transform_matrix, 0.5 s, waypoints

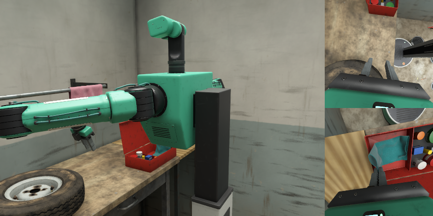R 451 -499 144, 9 8 -99, -1 100 8, 3. L 461 152 252, -3 -42 -91, -100 8 0, 38. Base. Camera -492 971 656, 53 -83 -17, -84 -54 -2
right matrix: -0.996 -0.014 0.088 0.451 -0.007 0.997 0.078 -0.499 -0.088 0.077 -0.993 0.144; gripper: 0.003
left matrix: -0.072 -0.997 -0.030 0.461 -0.904 0.078 -0.420 0.152 0.421 -0.003 -0.907 0.252; gripper: 0.038
base: 0.000 0.000 0.000

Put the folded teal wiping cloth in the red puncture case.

right matrix: -0.996 -0.014 0.091 0.451 -0.009 0.999 0.052 -0.504 -0.091 0.051 -0.995 0.132; gripper: 0.000
left matrix: -0.072 -0.997 -0.030 0.461 -0.904 0.078 -0.421 0.152 0.422 -0.003 -0.907 0.252
